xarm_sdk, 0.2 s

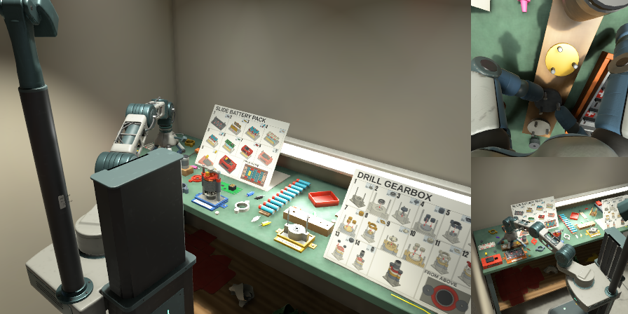R 417 -595 19, 0 0 -100, 51 86 0, 29, tips 0 -24 127, 118 0 143, 0 24 127, -118 0 143. Base. Camera -833 505 791, 55 -72 -41, -79 -61 1
arm.set_servo_cartesian([417.3, -595.3, 18.5, 179.9, 0.2, 149.3])
arm.set_gripper_position(152)
arm.move_thumb(0.0, -23.6, 126.8)
arm.move_index(118.1, 0.0, 143.0)
arm.move_middle(0.0, 24.0, 126.5)
arm.move_ring(-117.6, 0.0, 143.5)
base.move(0.0, 0.0, 0.0)

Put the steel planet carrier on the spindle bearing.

arm.set_servo_cartesian([417.0, -595.1, 29.6, 179.9, 0.2, 149.3])
arm.set_gripper_position(72)
arm.move_thumb(0.0, -22.7, 125.9)
arm.move_index(111.1, 0.0, 147.9)
arm.move_middle(0.0, 22.1, 125.0)
arm.move_ring(-110.5, 0.0, 148.6)
